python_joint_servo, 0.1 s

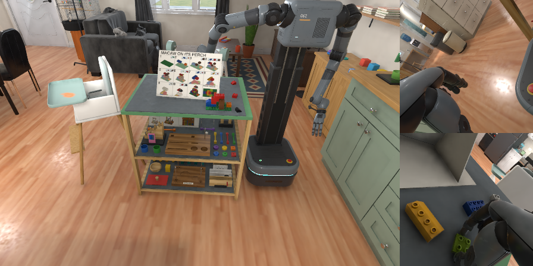R joints -16 80 -115 73 126 59 48, -174 -705 826, 0 0 -100, 39 -92 0, 15, tips 17 25 124, 26 69 125, 6 44 75, -13 40 66. L joints -28 23 -46 55 42 30 -40, 112 260 535, 20 14 -97, -85 52 -9, 96, tips 17 13 122, 29 -106 123, 6 -107 125, -18 -107 121. Torso joints 771. Base. Camera 1531 -633 1520, -81 1 -59, -1 100 2
right.servo_j([-0.285, 1.404, -2.005, 1.267, 2.191, 1.030, 0.831])
right.gripper.move(0.015)
right.move_thumb(0.017, 0.025, 0.124)
right.move_index(0.026, 0.069, 0.125)
right.move_middle(0.006, 0.044, 0.075)
right.move_ring(-0.013, 0.040, 0.066)
left.servo_j([-0.487, 0.406, -0.797, 0.960, 0.737, 0.518, -0.705])
left.gripper.move(0.096)
left.move_thumb(0.017, 0.013, 0.122)
left.move_index(0.029, -0.106, 0.123)
left.move_middle(0.006, -0.107, 0.125)
left.move_ring(-0.018, -0.107, 0.121)
torso.move(0.771)
base.move(0.000, 0.000, 0.000)

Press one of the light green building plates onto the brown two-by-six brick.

right.servo_j([-0.285, 1.401, -2.006, 1.265, 2.187, 1.027, 0.832])
right.gripper.move(0.000)
right.move_thumb(0.017, 0.031, 0.122)
right.move_index(0.025, 0.060, 0.123)
right.move_middle(0.006, 0.044, 0.073)
right.move_ring(-0.013, 0.040, 0.064)
left.servo_j([-0.489, 0.406, -0.796, 0.962, 0.737, 0.518, -0.706])
